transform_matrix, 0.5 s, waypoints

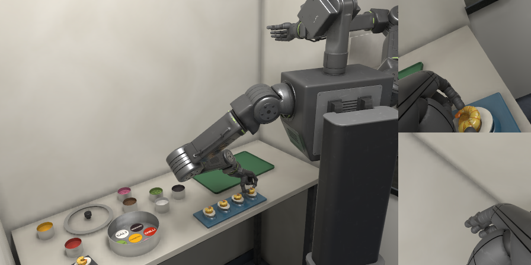R 503 17 655, 51 86 -2, 83 -50 -25, 81, tips 13 -10 103, 18 89 104, 3 90 105, -11 90 102, -24 88 86. L 324 160 39, -23 -15 -96, -54 84 0, 15, tips 14 -20 91, 14 -58 92, 5 -37 54, -9 -35 48, -18 -35 43. Base. Camera -883 573 871, 90 -16 -40, -20 -98 -6
right matrix: 0.227 0.827 0.514 0.503 -0.114 -0.501 0.858 0.017 0.967 -0.253 -0.020 0.655; gripper: 0.081; thumb: 0.013 -0.010 0.103; index: 0.018 0.089 0.104; middle: 0.003 0.090 0.105; ring: -0.011 0.090 0.102; little: -0.024 0.088 0.086
left matrix: -0.809 -0.539 -0.234 0.324 -0.517 0.842 -0.153 0.160 0.280 -0.003 -0.960 0.039; gripper: 0.015; thumb: 0.014 -0.020 0.091; index: 0.014 -0.058 0.092; middle: 0.005 -0.037 0.054; ring: -0.009 -0.035 0.048; little: -0.018 -0.035 0.043
base: 0.000 0.000 0.000

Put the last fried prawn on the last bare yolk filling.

right matrix: 0.226 0.828 0.514 0.503 -0.115 -0.501 0.858 0.017 0.967 -0.253 -0.018 0.655
left matrix: -0.808 -0.542 -0.232 0.324 -0.520 0.841 -0.152 0.160 0.278 -0.002 -0.961 0.037; gripper: 0.025; thumb: 0.013 -0.013 0.091; index: 0.013 -0.065 0.092; middle: 0.005 -0.037 0.056; ring: -0.009 -0.035 0.049; little: -0.018 -0.034 0.045
